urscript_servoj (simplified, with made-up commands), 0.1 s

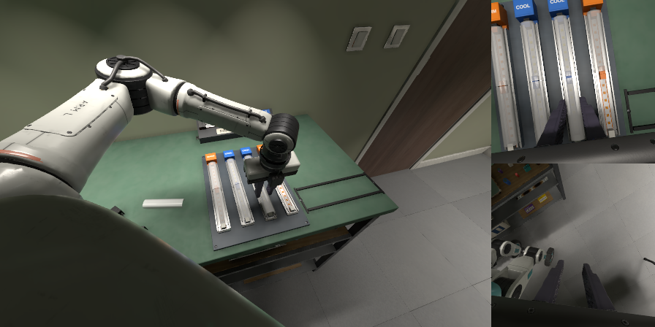R joints 114 102 -97 135 -82 105 30, 259 -400 153, 0 0 -100, 8 -100 0, 38. L joints 93 34 -104 109 80 -83 122, 443 150 42, 12 12 -98, 70 -71 0, 28. Torso joints 388. Base. Head 30 46. Camera 139 40 498, 60 35 -72, 50 -87 0
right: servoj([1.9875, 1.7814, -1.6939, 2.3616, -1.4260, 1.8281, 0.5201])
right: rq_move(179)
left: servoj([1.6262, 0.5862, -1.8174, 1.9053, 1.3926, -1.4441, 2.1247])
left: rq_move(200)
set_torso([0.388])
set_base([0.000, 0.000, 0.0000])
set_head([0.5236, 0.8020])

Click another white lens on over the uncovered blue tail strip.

right: servoj([1.9877, 1.7792, -1.6934, 2.3614, -1.4249, 1.8287, 0.5222])
left: servoj([1.6230, 0.5947, -1.8234, 1.9179, 1.3799, -1.4403, 2.1322])
left: rq_move(255)
set_base([0.000, 0.000, -0.0002])
